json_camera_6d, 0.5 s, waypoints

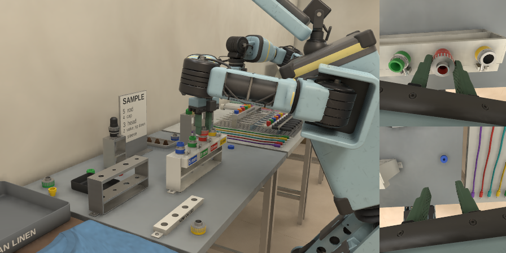R 192 -135 1537, -2 97 25, 33 -23 91, 44. L 48 12 1295, -2 97 26, 71 -16 68, 37. Base. Camera 501, 2 -97 -26
{"right": {"position": [0.192, -0.135, 1.537], "rotation": [-0.944, -0.100, 0.316, 0.331, -0.233, 0.915], "gripper": 0.044}, "left": {"position": [0.048, 0.012, 1.295], "rotation": [-0.703, -0.198, 0.683, 0.711, -0.163, 0.684], "gripper": 0.037}, "base": [0.000, 0.000, 0.000]}

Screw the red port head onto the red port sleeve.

{"right": {"position": [0.191, -0.136, 1.537], "rotation": [-0.944, -0.104, 0.314, 0.330, -0.234, 0.914], "gripper": 0.044}, "left": {"position": [0.048, 0.014, 1.295], "rotation": [0.319, -0.233, 0.919, 0.947, 0.098, -0.305], "gripper": 0.027}, "base": [0.000, 0.000, 0.000]}
